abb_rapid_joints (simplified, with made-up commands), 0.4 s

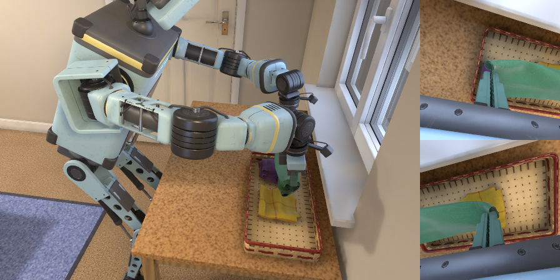R joints 123 35 -108 80 -84 70 -137, 617 -230 909, 13 5 -99, 1 -100 -5, 2. L joints 101 6 -69 65 63 -94 54, 616 21 909, 13 -5 -99, 1 -100 5, 3. Torso joints 416. Base. Camera 454 -993 1561, -10 82 -57, 99 14 2
T_ROB_R: MoveAbsJ [123.4,35.2,-108.4,79.5,-84.0,70.2,-137.1], v10, fine, tool0;
T_ROB_R: g_MoveTo 1.8;
T_ROB_L: MoveAbsJ [100.6,6.1,-69.0,64.7,63.4,-93.6,54.1], v10, fine, tool0;
T_ROB_L: g_MoveTo 2.9;
Set_torso [415.7];
Set_base [0.0,0.0,0.0];

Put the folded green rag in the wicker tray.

T_ROB_R: MoveAbsJ [123.4,35.2,-108.4,79.6,-84.0,70.2,-137.0], v150, fine, tool0;
T_ROB_R: g_MoveTo 0.0;
T_ROB_L: MoveAbsJ [100.5,6.3,-68.9,64.9,63.5,-93.6,54.1], v150, fine, tool0;
T_ROB_L: g_MoveTo 5.4;
Set_base [9.8,-47.7,0.2];
